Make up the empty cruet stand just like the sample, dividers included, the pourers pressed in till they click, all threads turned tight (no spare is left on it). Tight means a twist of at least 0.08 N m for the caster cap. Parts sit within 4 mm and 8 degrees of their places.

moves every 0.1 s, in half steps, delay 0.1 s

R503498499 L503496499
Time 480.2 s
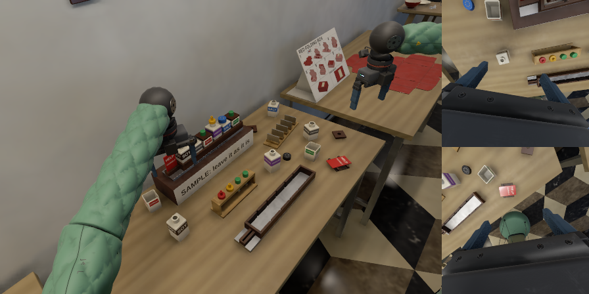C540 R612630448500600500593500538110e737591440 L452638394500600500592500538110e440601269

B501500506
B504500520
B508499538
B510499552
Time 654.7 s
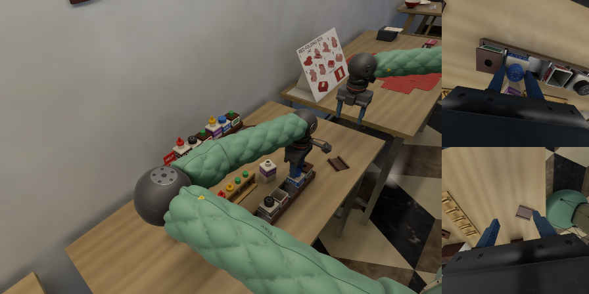C540 R609659468500600500574500432070e734604455 L550680420500600500451500413040e462599333

L500498497501388501500
L500496497500388500500e505494506
L499496499500388500500
L499498499500388500500e508490509
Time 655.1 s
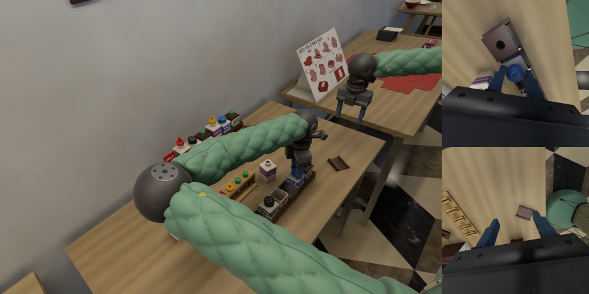C540 R609659468500600500574500432070e735605455 L550680420500600500529500404040e463596334

L500498497500388500500
L500496497501388499500
L500496497501390499500e505494506
L500498497500388500500
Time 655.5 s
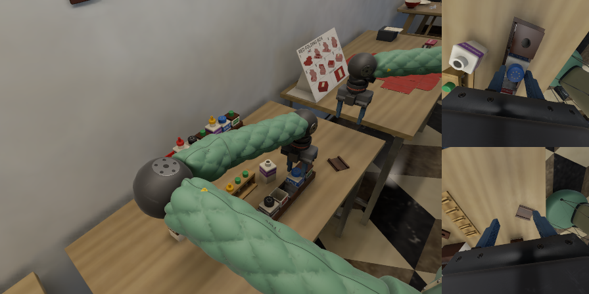C540 R609659468500600500574500432070e734605455 L550680420500600500589500454040e463594333

L500496497500386500500e509488510
L500498497500390500500
L500496497500390500500e507490507
L500498497500390500500
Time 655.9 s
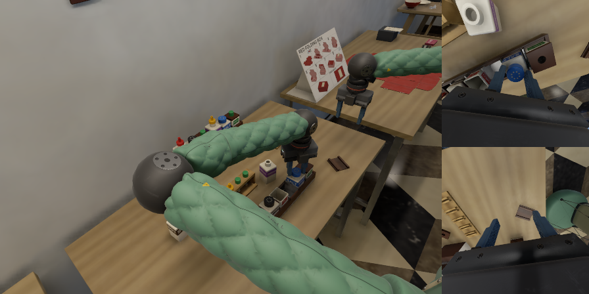C540 R609659468500600500574500432070e734604455 L550680420500600500591500542040e464590334

L500496497500386500500e511486509
L500498497500386500500
L499496499501390501500e509486508
L499498499503388500500
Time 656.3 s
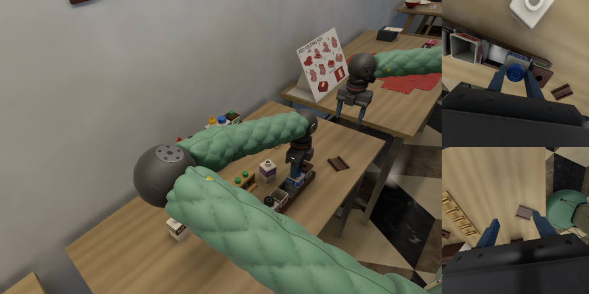C540 R609659468500600500574500432070e734605455 L550680420500600499540501592040e466586335

L500498497501390499500e508488506
L499498496500396500500
L500496497500434500500
L500498497500474500500
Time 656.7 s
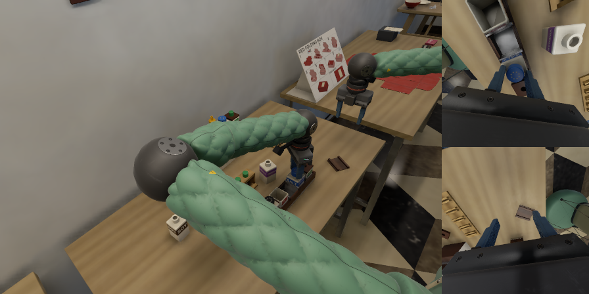C540 R609659468500600500574500432070e734605455 L550680420500600500467500594040e467582335

hold
L500496497500500500491
hold
hold
